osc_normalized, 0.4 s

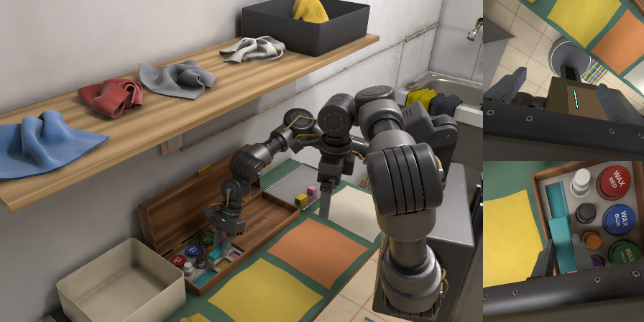R 604 19 82, 14 34 -93, 93 -38 0, 27. L 275 157 454, 0 0 -100, 0 -100 0, 110. Base. Camera 188 1019 1060, 28 -81 -52, -94 -33 0

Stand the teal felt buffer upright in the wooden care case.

[0.101, 0.326, -0.019, 0.000, 0.000, 0.000, 0.61, 0.000, 0.000, 0.000, 0.000, 0.000, 0.000, -1.00, 0.000, 0.000, 0.000]
